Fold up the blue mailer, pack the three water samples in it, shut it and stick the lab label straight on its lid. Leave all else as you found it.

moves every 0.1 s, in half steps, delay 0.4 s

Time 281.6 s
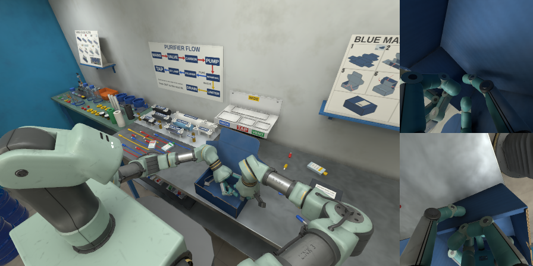C536 R535676370501599516401499512013t500489640i480492595m496510644e572608302 L526683379552565445464576555009t500500646i517491609m484490609e427642395

Rt500490500m490498500
Rt500490499i504496503m491500499 Lm499500501
Rt500490500i504498505m491503500
Rt500493501i503501508m491507501
Rt500498501i500505509m489508503
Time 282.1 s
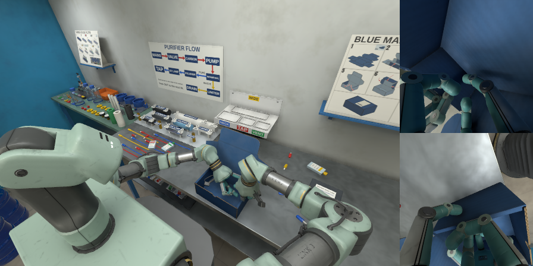C536 R535676370501599516401499511021t500481640i482489593m491511643e572608302 L526683379552565445464576555009t500500646i517491609m484491608e427642395

Ri500507509m489508502
Ri499507507m489507501
Ri499507505m490506500
Ri498506501m493504500
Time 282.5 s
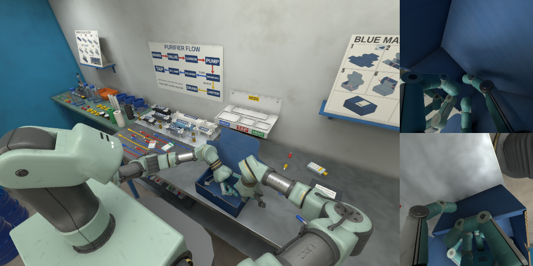C536 R535677370501599516401500511033t500471640i484486595m481514644e572608302 L526683379552565445464576555010t500500646i517491609m483491608e427642395

Ri499503498
Ri500498495
Ri502494493
hold
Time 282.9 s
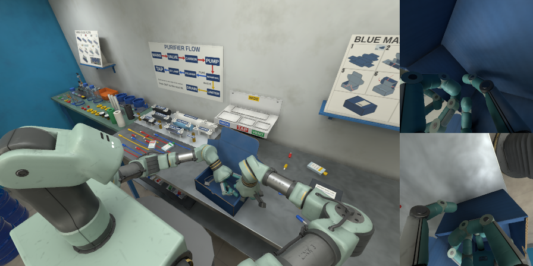C536 R535677370501599516401499511041t500472640i482492598m470521645e572608302 L526683379552565444464576554010t500500646i517491609m483491608e427642395

R497492499t500501499i501497499m499499501 L499494498
R497470499496502501500t500502499i500500502m499498501 L494484499502500503500
R498442501490504500500i500501503m499498501 L491472501503500505500m501500500
R498420501487506499500 L488462504505502507500
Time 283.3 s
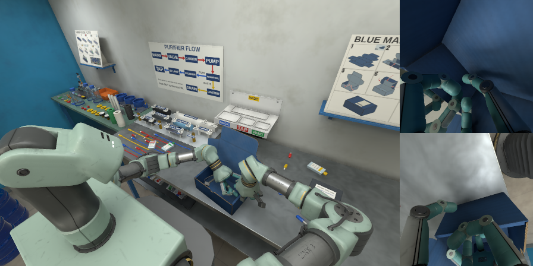C536 R535677370501599516401499511044t500472640i482490593m466523645e572608302 L526683379552565444464576554010t500500646i517491609m483491608e427642395

R497414499484508499500 L483454507507502510500
R496424491488508501500i500500501 L467428523518502519500
R498438482492508503500 L445406540535502529500
R497452475496506505500 L425390557547506536500
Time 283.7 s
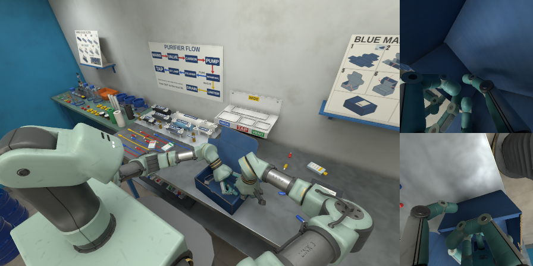C536 R535673370501599514401500512043t500473639i482489594m465521646e572606303 L526681379551566445462575555010t500500646i517491609m483491608e427641396

R497458471500506507500 L411390564553508539500
R497460471500506507500 L400398569555514537500
R495462472500506507500 L389410572554520533500
R494462470498506508500 L380424576549528529500
